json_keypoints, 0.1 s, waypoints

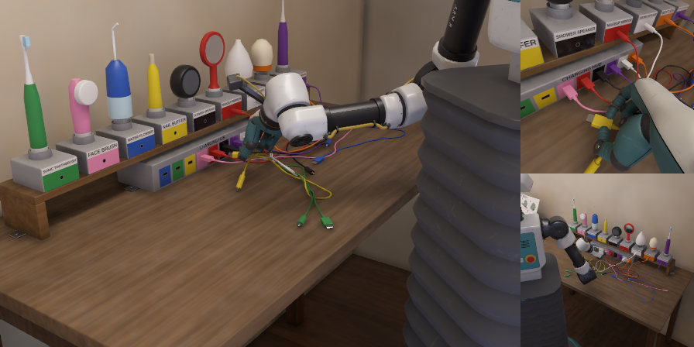R 352 -484 52, 42 -15 -90, -31 -95 2, 5, tips 20 32 107, 18 59 109, 7 45 63, -10 42 56, -22 42 51. Base. Camera 626 765 533, -23 -90 -38, -97 25 -1
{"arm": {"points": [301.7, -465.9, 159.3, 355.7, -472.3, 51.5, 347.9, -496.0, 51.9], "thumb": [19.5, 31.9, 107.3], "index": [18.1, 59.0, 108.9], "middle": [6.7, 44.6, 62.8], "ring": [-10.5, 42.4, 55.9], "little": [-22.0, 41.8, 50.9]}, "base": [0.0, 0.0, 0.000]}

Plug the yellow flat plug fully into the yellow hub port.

{"arm": {"points": [298.8, -467.9, 159.4, 351.8, -476.6, 51.7, 345.8, -495.6, 52.1], "thumb": [20.7, 54.0, 93.6], "index": [23.0, 37.4, 93.6], "middle": [6.7, 44.6, 63.6], "ring": [-9.8, 41.9, 56.1], "little": [-21.6, 41.8, 50.8]}, "base": [11.2, 10.1, 0.002]}
